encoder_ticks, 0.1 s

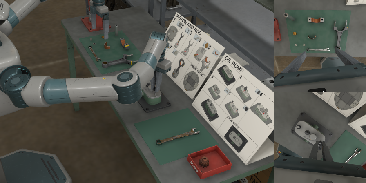R joints 105 46 -98 86 -80 93 -158, 666 -335 899, 0 0 -100, 31 -95 0, 16. L joints 104 33 -88 86 101 -100 54, 660 196 953, 0 0 -100, 0 -100 0, 128. Torso joints 544. Base. Camera -193 -1442 1958, 45 65 -61, 84 -55 2
3241,2571,930,3031,1135,3105,249,16,3231,2424,1043,3029,3198,911,2666,128,544,0,0,2048

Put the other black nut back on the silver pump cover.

3232,2575,928,3035,1129,3097,249,0,3231,2424,1043,3028,3198,911,2666,128,544,0,0,2048
